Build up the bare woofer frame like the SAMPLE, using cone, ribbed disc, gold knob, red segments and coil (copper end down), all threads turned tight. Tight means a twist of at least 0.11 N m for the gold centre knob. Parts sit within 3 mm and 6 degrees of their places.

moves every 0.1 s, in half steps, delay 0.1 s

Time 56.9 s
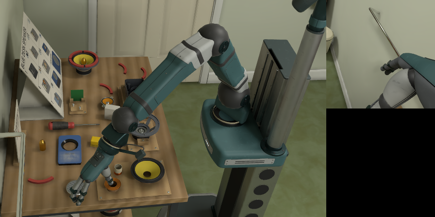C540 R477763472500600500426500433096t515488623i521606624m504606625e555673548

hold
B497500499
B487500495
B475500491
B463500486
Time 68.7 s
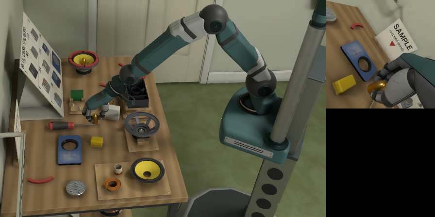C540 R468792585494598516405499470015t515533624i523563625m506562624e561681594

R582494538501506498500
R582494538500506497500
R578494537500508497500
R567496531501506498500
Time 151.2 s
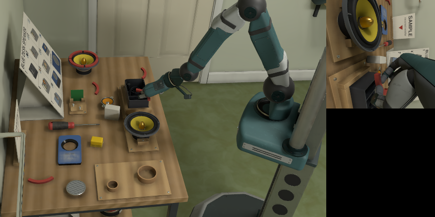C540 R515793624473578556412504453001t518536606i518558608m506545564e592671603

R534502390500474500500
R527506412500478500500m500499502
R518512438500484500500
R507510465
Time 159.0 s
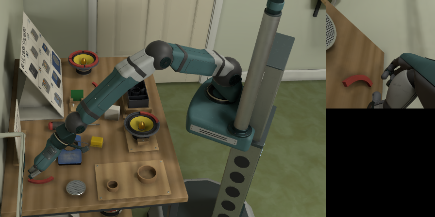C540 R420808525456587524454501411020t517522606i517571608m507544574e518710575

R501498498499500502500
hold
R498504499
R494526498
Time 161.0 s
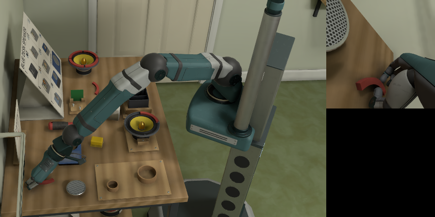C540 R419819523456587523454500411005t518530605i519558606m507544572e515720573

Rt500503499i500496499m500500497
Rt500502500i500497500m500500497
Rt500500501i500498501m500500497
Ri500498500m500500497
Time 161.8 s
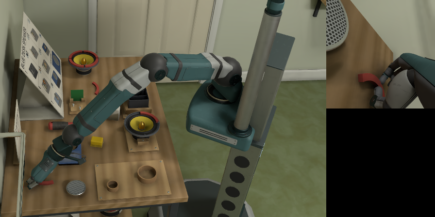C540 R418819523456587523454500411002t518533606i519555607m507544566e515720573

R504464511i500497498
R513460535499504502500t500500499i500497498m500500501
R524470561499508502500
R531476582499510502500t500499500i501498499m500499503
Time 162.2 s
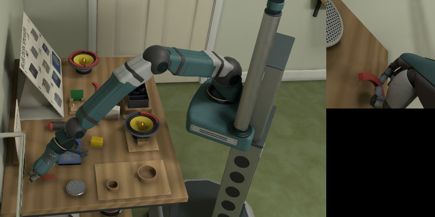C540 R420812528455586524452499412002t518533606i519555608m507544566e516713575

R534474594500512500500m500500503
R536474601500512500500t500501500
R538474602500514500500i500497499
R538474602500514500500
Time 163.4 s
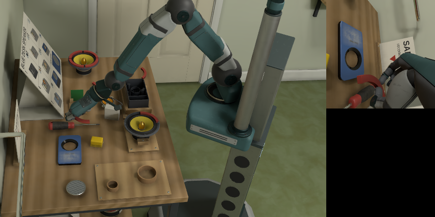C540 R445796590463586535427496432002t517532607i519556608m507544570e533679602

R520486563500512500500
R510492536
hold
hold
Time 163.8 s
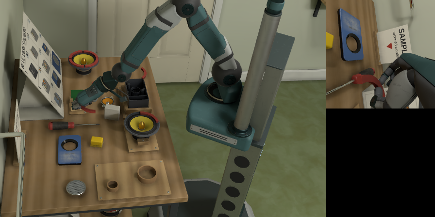C540 R449793601465586537422495437002t517532607i519556608m507544572e537675607

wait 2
R500500503500500500500
hold
R499500502
R499500502
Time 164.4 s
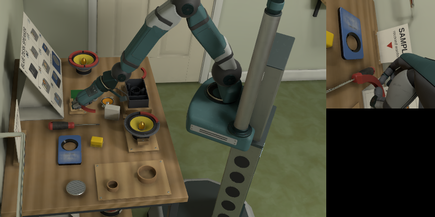C540 R448793601465586538422496437002t517532607i519556608m507544572e537675607

hold
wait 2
B493500500
B480500500
B466500500
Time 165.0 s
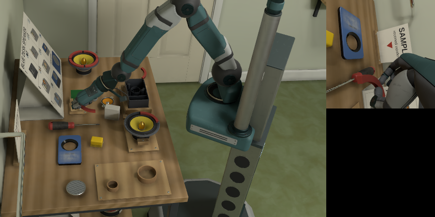C540 R449794601465586538422496437002t517532607i519556608m507544572e538675607

B454500499
B446500499
B440500499
B439500499
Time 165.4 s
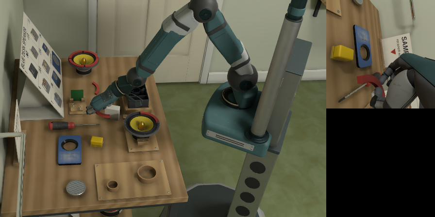C540 R469794593465586538422496438002t517532607i519556608m507544572e561675598

B441500499
B447500499
B455500499
B468500500
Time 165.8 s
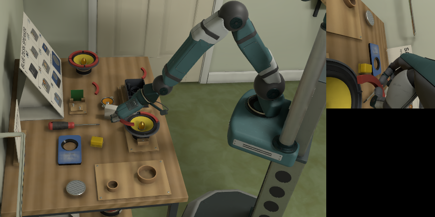C540 R489793585465586538422496438002t517532607i519556608m507544572e578675591

B482500500
hold
hold
hold
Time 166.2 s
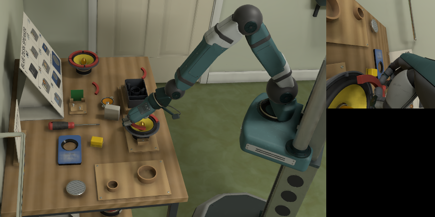C540 R498793582465586538422496438002t517532607i519556608m507544572e587675588

hold
R500514497497502498500
R495528496495506494500
R495530496495504494500
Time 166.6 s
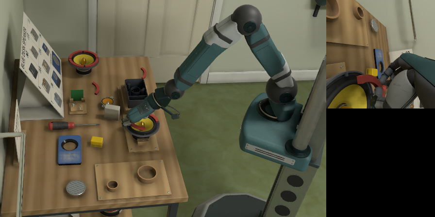C540 R498795582466586538421496438002t517532607i519556608m507544572e586676587

R498522499
hold
R500502500
Rt501500500
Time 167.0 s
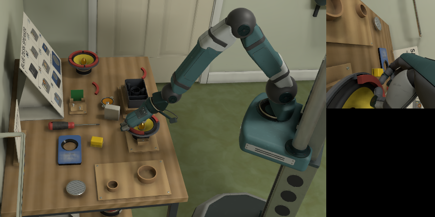C540 R497799581469588536420497440002t517532606i519556608m507544572e582678587

hold
hold
hold
hold
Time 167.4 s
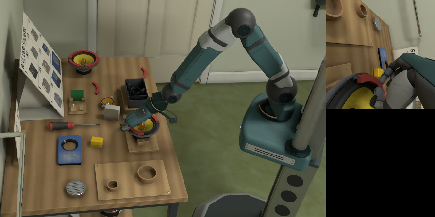C540 R497799581469588536420497440002t517532606i519556608m507544572e582678587

R501502498
hold
hold
Ri500498499
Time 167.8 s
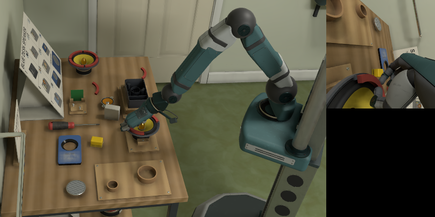C540 R497799581469588536420497440002t517532606i519556608m507544572e582678587

Rm500500499
hold
R499500502502498504500
hold
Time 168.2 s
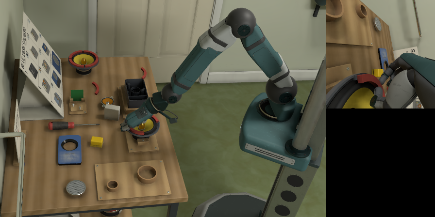C540 R497799581469588536420497440002t517532606i519555608m507544571e582678587

hold
R499500502502500501500i500499500
Ri500500501
Rt500498501i500502500
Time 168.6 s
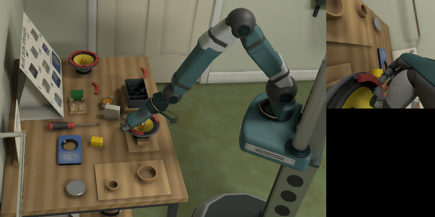C540 R497799581467587537421496439002t518532606i519556608m507544571e582678587

R500500500500500500500t500495500i500504499
Rt499494501i499505499
Rt500496501
Rt500498500
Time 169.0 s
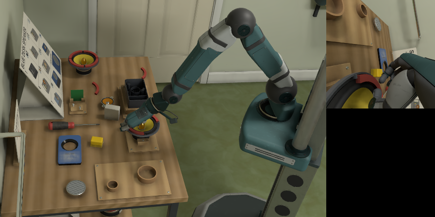C540 R497799581467587537421496439009t517528607i518560608m507544571e582678587

hold
R502490507498502499500t500497499i500504500m500500502
R503472515498506496500
R505466539498510496500t499494500i499509500
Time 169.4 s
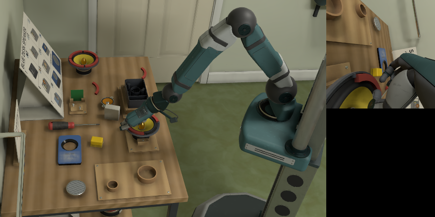C540 R497798582468587537420496440013t517526606i518563608m507544572e583678587

R508480572500516497500t500497500m500500502
R511494597498522499500t500499500
R510498611500524500500
R513498618501524498500
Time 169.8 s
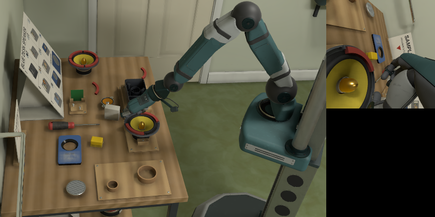C540 R499794598474588539413497451020t517523606i517571608m507543574e587675592

R513500621501524498500
R513500621501524498500
R513500621501524498500
R513500621500524500500
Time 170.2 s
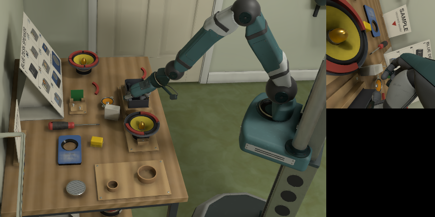C540 R502794623483588543406498467019t517523606i517571608m507544574e588675601

R515500622502524501500
R515500622501522498500
R515498622501522498500
R515498622501522498500
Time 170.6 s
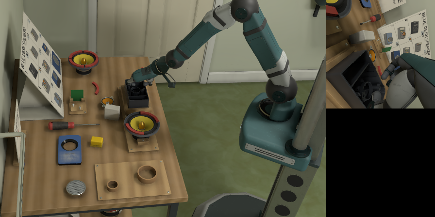C540 R505794648491588546401499484019t517523606i517571608m507544574e588676610

R516500621500522500500
R516500621500520500500
R516500621501520498500
R514500619501518498500
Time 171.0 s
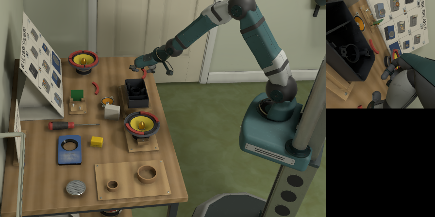C540 R508794673499589547400499500019t517523606i517571608m507544574e588680620

R514500619502518501500
R515514612502518501500
R514542599500514500500
R510560573501510498500
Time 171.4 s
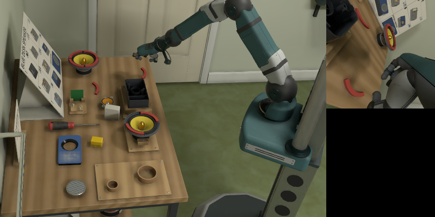C540 R511796697506589546401500513019t517523606i517571608m507544574e587686630

R504564538
R501548511
R502522501
hold
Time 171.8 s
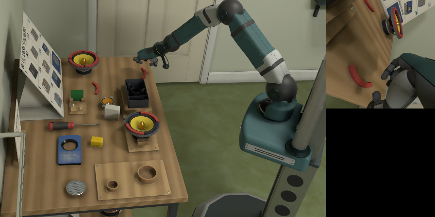C540 R512808704508588546401500516019t517523606i517571608m507544574e583696638

hold
hold
R499526502
R496550505
R496556505
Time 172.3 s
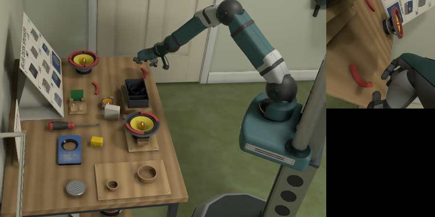C540 R512810704508588546401500516019t517523606i517571608m507544574e582697639

R499544502
R501524498
R500508500
R500502500499502502500
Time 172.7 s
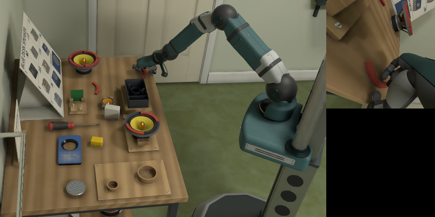C540 R511819705508588546401500516019t517523606i517571608m507544574e579703641

hold
R500502500500500500500i500501500
Rt500505500i500495500
Rt500512500i501489500
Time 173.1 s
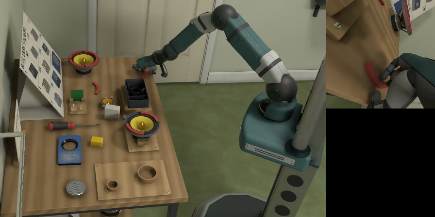C540 R511819705507588546401499517019t517523606i517570607m507544574e579704642

Ri501489500
Ri500495500
Ri500498500
Rt500494500i500499500
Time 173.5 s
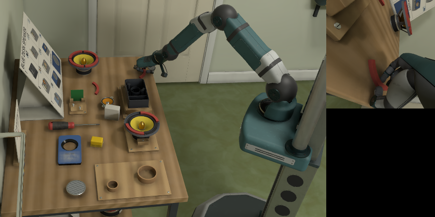C540 R511819705507588546401499517002t517535606i518561607m507544574e579704641

Rt500496499i501495499m500500497
Rt500500498i501493498
R502500501499502502500t501503498m500500497
R502500501492512507500t501504499i501496499m500500497
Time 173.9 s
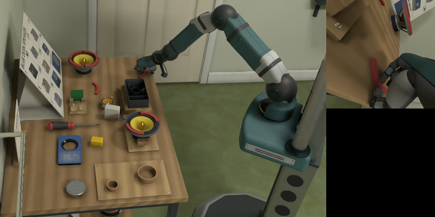C540 R511819705507589546401499517002t517533605i519556606m507544571e579704642

R499498502483522515500t500502500i500497500m500500497
R499498502475536523500t499500500i500498500m500500497
R500500503470544530500m500500497
R503500502467548533500t500499500
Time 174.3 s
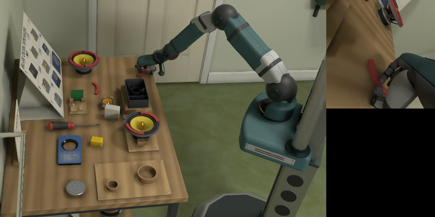C540 R511819704503595532408491537002t518533605i519556607m507544568e580704642

R502500501466548532500t501501500i501496499
R502500501466548532500t501502500
R503502502466550534500
R504502501466550534500m500501500
